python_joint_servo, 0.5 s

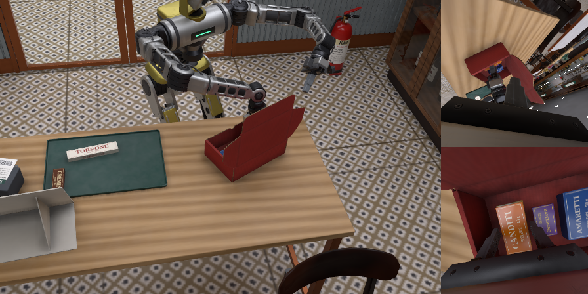R joints 97 10 -109 78 -92 68 67, 531 -11 48, 24 1 -97, 4 -100 0, 62. L joints 80 61 -69 94 117 -54 -90, 542 190 219, 39 -73 -55, 74 -11 67, 0. Torso joints 321. Base. Camera 1503 -979 1377, -55 44 -71, 58 81 5
right.servo_j([1.697, 0.176, -1.908, 1.354, -1.608, 1.190, 1.169])
right.gripper.move(0.062)
left.servo_j([1.394, 1.062, -1.200, 1.638, 2.038, -0.950, -1.579])
left.gripper.move(0.000)
torso.move(0.321)
base.move(0.000, 0.000, 0.000)

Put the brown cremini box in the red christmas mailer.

right.servo_j([1.825, 0.234, -1.859, 1.398, -1.506, 1.283, 1.117])
left.servo_j([1.397, 1.062, -1.200, 1.638, 2.038, -0.952, -1.577])
torso.move(0.320)
